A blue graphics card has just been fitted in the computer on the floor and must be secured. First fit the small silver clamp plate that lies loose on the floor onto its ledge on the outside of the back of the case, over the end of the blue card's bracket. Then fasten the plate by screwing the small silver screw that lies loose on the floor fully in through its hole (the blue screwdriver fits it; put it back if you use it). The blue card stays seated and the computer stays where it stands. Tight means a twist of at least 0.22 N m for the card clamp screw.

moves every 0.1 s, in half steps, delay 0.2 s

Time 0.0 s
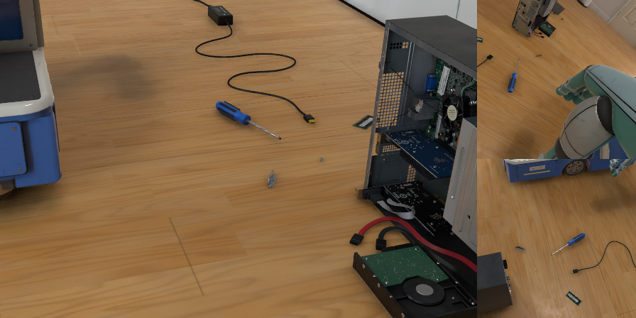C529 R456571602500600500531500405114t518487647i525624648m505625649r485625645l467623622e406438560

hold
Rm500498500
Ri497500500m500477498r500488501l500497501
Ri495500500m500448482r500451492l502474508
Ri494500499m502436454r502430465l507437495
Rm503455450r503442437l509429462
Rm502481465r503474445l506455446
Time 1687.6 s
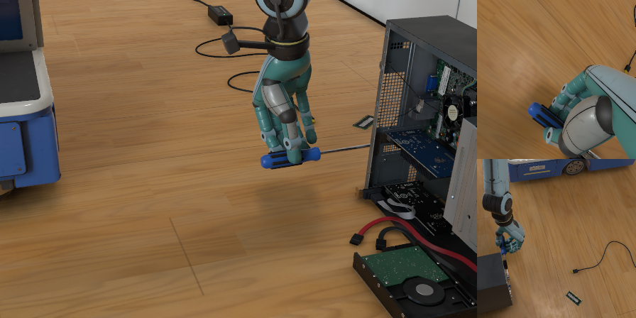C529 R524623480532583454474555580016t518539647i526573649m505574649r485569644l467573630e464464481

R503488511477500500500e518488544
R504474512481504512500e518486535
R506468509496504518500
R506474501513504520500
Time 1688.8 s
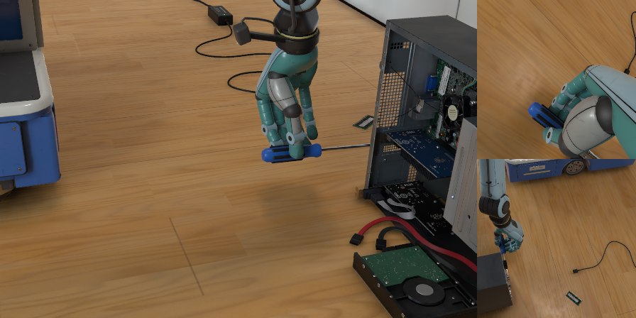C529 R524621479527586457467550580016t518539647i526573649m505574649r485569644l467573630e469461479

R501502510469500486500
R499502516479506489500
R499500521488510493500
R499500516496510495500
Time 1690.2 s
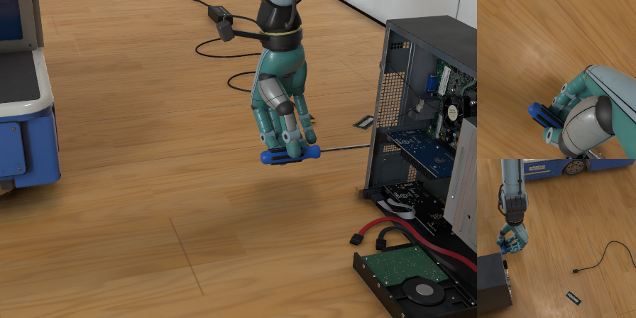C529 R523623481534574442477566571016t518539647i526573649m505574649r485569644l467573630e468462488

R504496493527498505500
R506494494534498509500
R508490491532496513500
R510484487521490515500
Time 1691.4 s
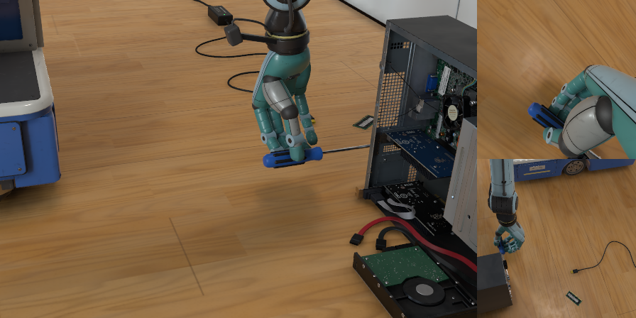C529 R524622478534577446470563572016t518539647i526573649m505574649r485569644l467573630e470461486

hold
hold
hold
R503496502
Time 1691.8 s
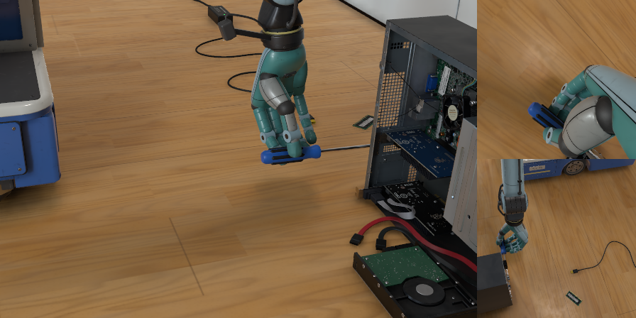C529 R524622480532574441475566570016t518539647i526573649m505574649r485569644l467573630e469461489

hold
R502496501
R497498498
R490498496
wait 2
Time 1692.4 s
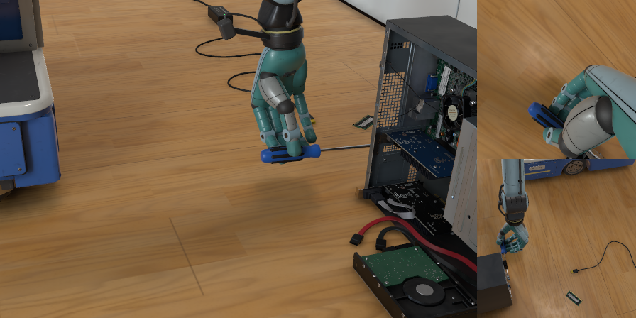C529 R523621480532574441475566571016t518539647i526573649m505574649r485569644l467573630e469460489

hold
hold
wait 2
R497502501488500497500e472520515
R498504503476500493500
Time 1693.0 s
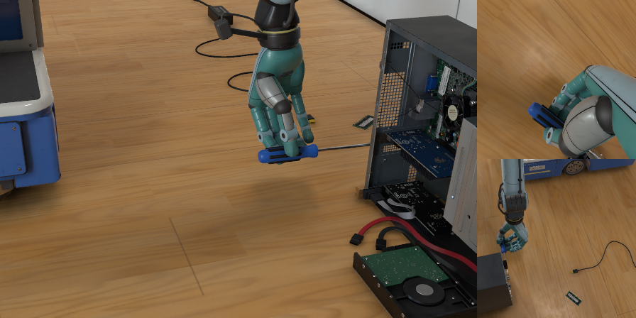C529 R522621480532574442475566571016t518539647i526573649m505574649r485569644l467573630e469460489

R497506505464500490500
R497506505457500485500
R500506504453500485500
R500506504451500484500t500521492i499485494m500492496
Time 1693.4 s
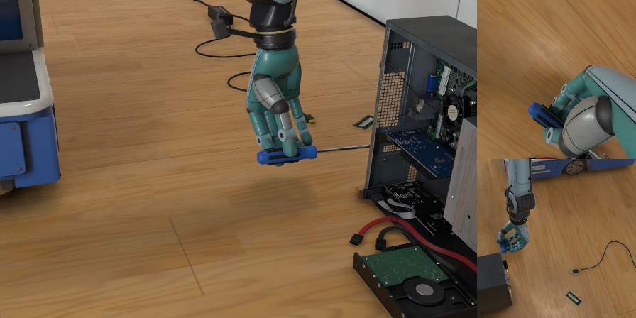C529 R522622480535564432478576560016t518539647i526573649m505574649r485569644l467573630e461466494

R500506504449500483500e449580553
R499506506449498483500e462578554
R499508506449498483500e474580554
R499510506449498483500e480582551
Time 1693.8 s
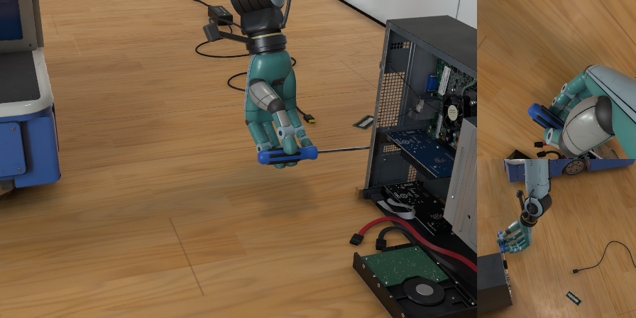C529 R522622480539542418484591539016t517538647i526572648m505573648r485569644l467573630e453478501

R500510504450498481500e484588549
R498510503450498481500e484594544
R498508503460500485500e485580533
R498504503473500490500
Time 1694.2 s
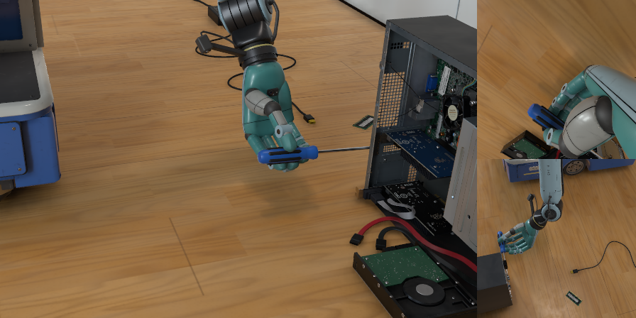C529 R522623480542517411492599515016t517538647i526572648m505573648r485569644l467573630e450491509

hold
Rt502523492i499487495m500493497r500499500
hold
hold
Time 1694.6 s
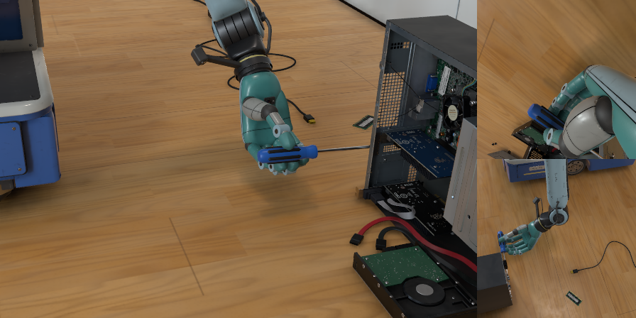C529 R522623480542504409496600503016t517538647i526572648m505573648r485570644l467573630e449498511

hold
R502500497498500499500
R502500492e509500501
R504500490e513498501
R504498490498500499500e516492501
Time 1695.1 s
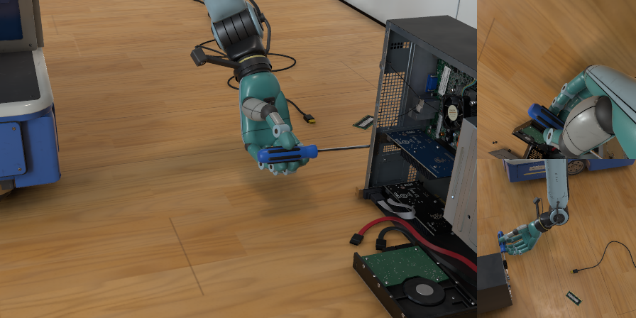C529 R522623480542504409496600502016t517538647i525572648m505573648r485570644l467573630e449498511

R504500490e513494498
R504498490
R502500492
hold
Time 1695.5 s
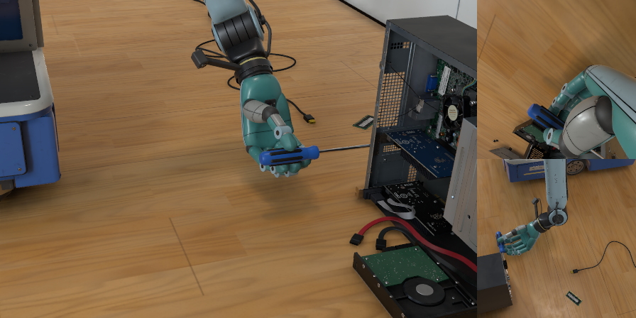C529 R523623478543503410497600502016t517538647i525572648m505573648r485570644l467573630e451498511

hold
hold
R500498496
R502498492
R502498489
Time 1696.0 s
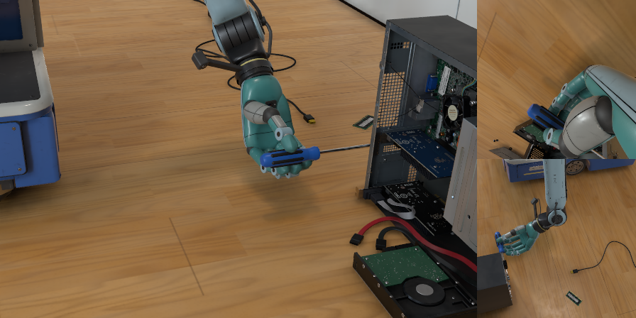C529 R523623478543503410497600502016t517538647i525572648m505573648r485570644l467573630e451497511

R503500488
R503500488
R503500488t503523492m501494498r501497499
hold
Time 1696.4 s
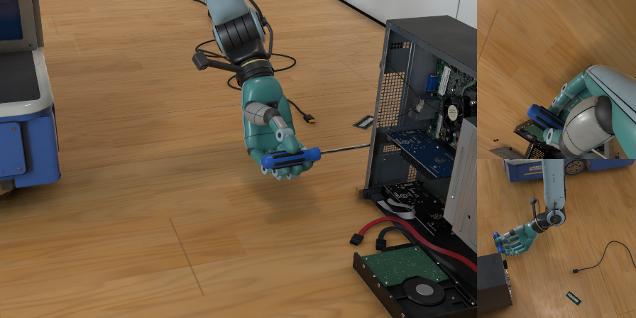C529 R523623476543503410497600502016t517538647i525572648m505573648r485570644l467573630e452497510

hold
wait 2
R499498502
R500498504
R499498506
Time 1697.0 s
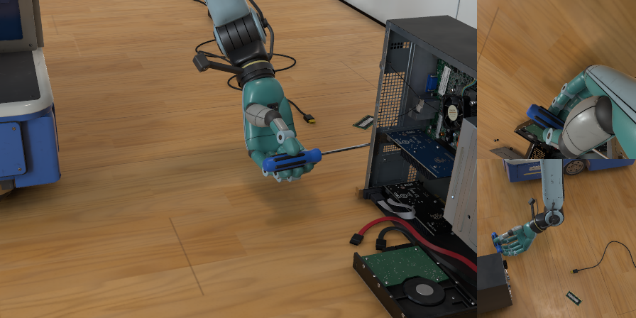C529 R523623475543503410497600502016t518538647i525572648m505573648r485570644l467573630e452497509

R499498506
hold
hold
hold
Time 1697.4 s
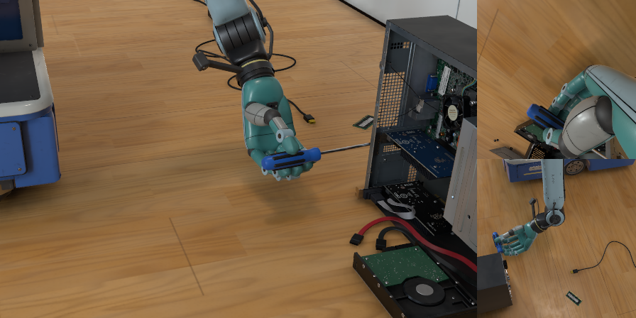C529 R523623476543503410497600502016t518538647i526572648m505573648r485570644l467573630e452497510

R498500515502512501500
R495498527503522502500
R496498530503522502500
R497500520
hold
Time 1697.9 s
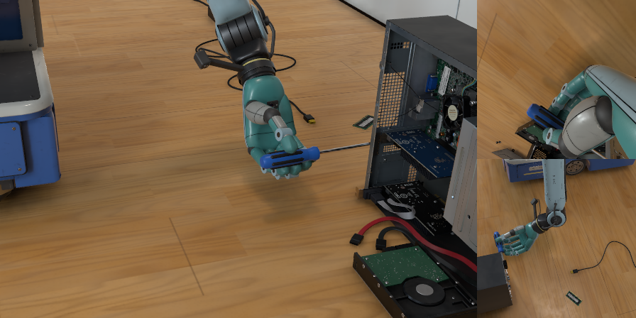C529 R523623478537504407496600503016t518538647i526572648m505573648r485570644l467573630e452499512

R500502504
hold
hold
hold
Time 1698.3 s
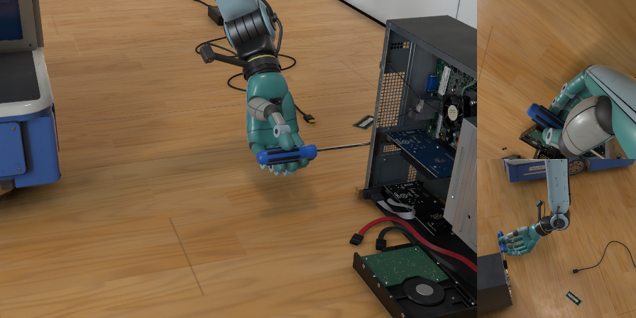C529 R522623480533505406496600503016t518538647i526573648m505573648r485570644l467573630e452500512

Rm500495498
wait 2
R501494498513498506500
R502490497529496511500
R503486495542498516500
R500486496549498516500
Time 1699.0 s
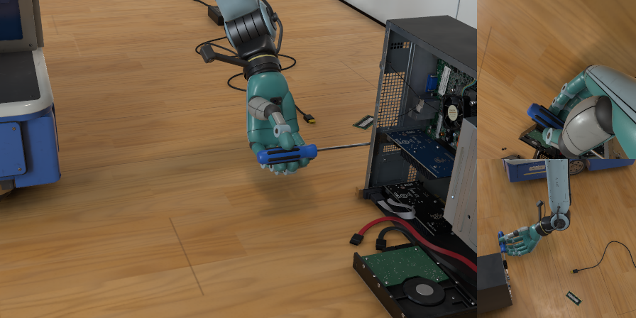C529 R522623480534507406495600506016t518538647i526573648m505573648r485570644l467573630e454496512

R499488494551500517500
R500488496552502515500
R500488496551502517500
R501488494552502515500
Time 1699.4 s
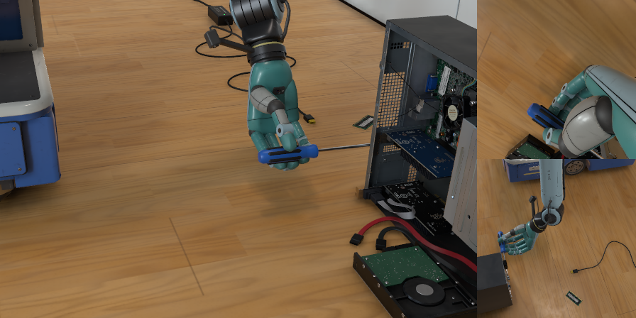C529 R522622480534532412486595529016t518538647i526573648m505573648r485570644l467573630e461478507

R501490494552502515500
R502490492552502515500
R504490493550502514500
R504490490547502515500
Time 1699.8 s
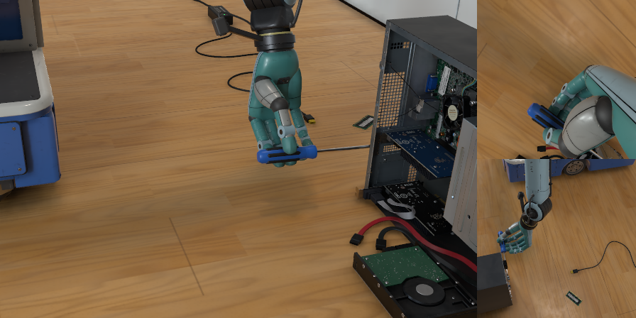C529 R522622480529557423478582553016t518538647i526573648m505573648r485570644l467573630e470466498

R505490491545502514500
R505492489544502513500
R505494491540500511500
R506496494529500506500
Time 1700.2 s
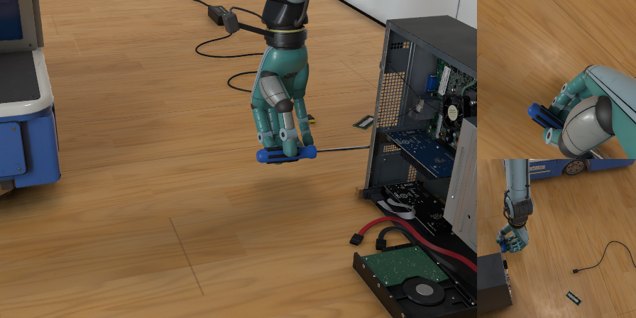C529 R522622480523576439473565571016t518538647i526573648m505573648r485570644l467573630e477459488

hold
hold
hold
hold
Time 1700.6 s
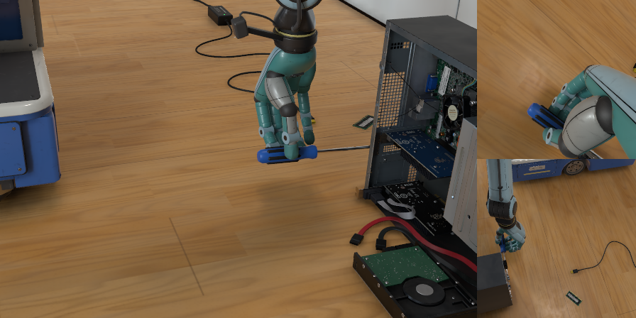C529 R522621480521585451470553580016t518538647i526573648m505573648r485570644l467573630e478458482

hold
R500502500502498497500m500496499
R503504499502496492500
hold
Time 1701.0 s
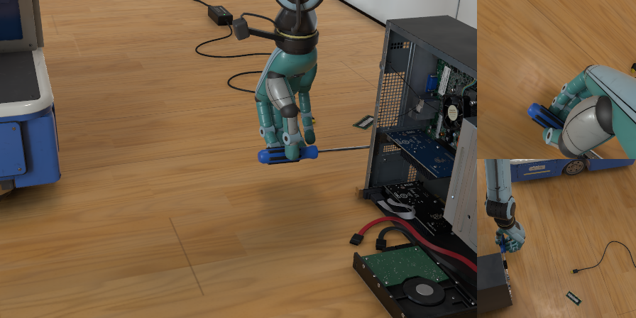C529 R523621480520585452471552580016t518538647i526573648m505573648r485570644l467573630e478458482

hold
hold
hold
hold
